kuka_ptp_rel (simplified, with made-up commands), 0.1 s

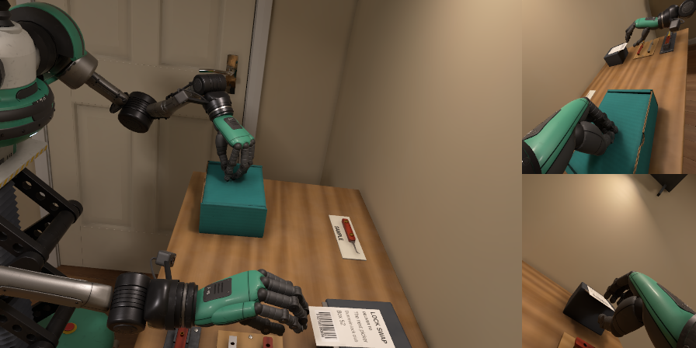R joints 47 72 -58 86 -77 -22 155, 662 -426 82, 81 4 -58, 58 3 82, 28, tips 15 25 125, 21 68 125, 4 68 125, -13 69 121, -27 71 109. L joints 52 21 -36 101 48 -79 6, 547 10 89, 1 -14 -99, -74 66 -11, 0, tips 13 -43 122, 23 -49 125, 3 -51 125, -13 -51 122, -28 -53 110. Torso joints 230. Base. Camera 567 -893 532, 5 90 -43, 99 0 12

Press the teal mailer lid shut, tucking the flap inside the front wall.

R: GRIP(28.3)
L: PTP_REL {A1 -0.19, A2 0.20, A3 0.10, A4 0.05, A5 0.10, A6 0.12, A7 -0.16}
